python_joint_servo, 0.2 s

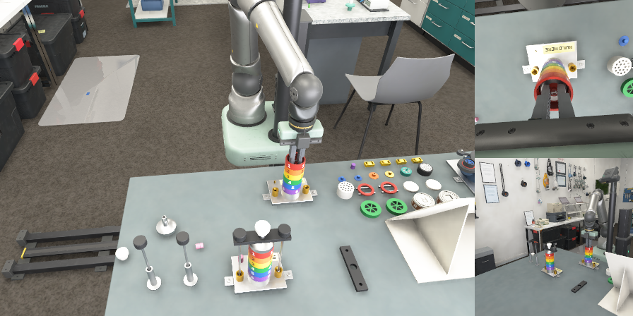R joints -66 17 41 107 -13 60 22, -44 445 152, 0 0 -100, -100 0 0, 10. Torso joints 437. Camera 188 1133 789, -7 -74 -66, -100 10 0
arm.servo_j([-1.151, 0.296, 0.719, 1.876, -0.223, 1.054, 0.391])
arm.gripper.move(0.010)
torso.move(0.437)

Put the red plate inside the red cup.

arm.gripper.move(0.025)
